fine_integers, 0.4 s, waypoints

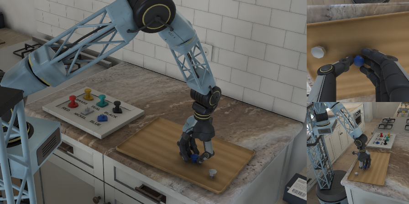R 502 -496 950, 3 7 -100, 46 88 7, 27, tips 0 -23 175, 30 17 177, 0 27 179, -30 17 177. Camera -863 -718 1913, 85 25 -47, 29 -96 2
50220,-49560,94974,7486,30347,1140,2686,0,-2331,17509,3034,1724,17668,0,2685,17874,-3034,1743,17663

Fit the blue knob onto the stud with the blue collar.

50237,-49587,96937,7485,30346,1139,1219,0,-1587,17286,3034,1615,17623,0,1524,17593,-3034,1635,17618
